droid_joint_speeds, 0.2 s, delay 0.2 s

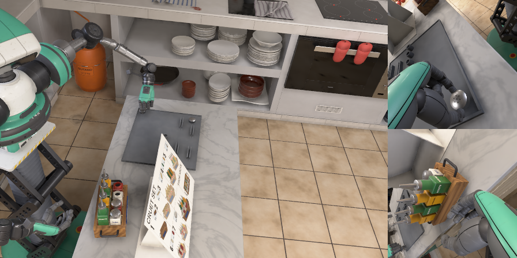R joints -52 67 24 126 121 -37 52, 323 -194 139, -2 100 -7, 68 -4 -74, 30, tips 15 24 125, 21 70 125, 4 69 125, -12 70 122, -28 72 109. L joints 32 94 -68 74 146 -68 -119, 281 549 32, -1 0 -100, -27 96 0, 20, tips 15 -19 124, 16 -63 125, 6 -44 65, -10 -40 58, -21 -40 53. Torso joints 347. Base. Camera 917 -818 1232, -19 73 -66, 94 32 9

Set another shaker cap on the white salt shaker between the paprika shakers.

[0.01, 0.03, -0.02, 0.00, 0.00, 0.02, 0.02, 0.68, 0.000, 0.000, 0.000, 0.000, 0.000, 0.000, 0.000, 0.000, 0.000, 0.000, 0.000, 0.000, 0.000, 0.000, 0.000, 0.03, 0.25, 0.14, 0.86, -0.11, 0.59, 0.77, 0.94, -0.002, 0.016, 0.003, -0.003, -0.014, 0.005, 0.000, -0.005, -0.003, -0.003, -0.005, -0.003, 0.000, 0.000, 0.000, 0.000, 0.000, 0.000, 0.00]
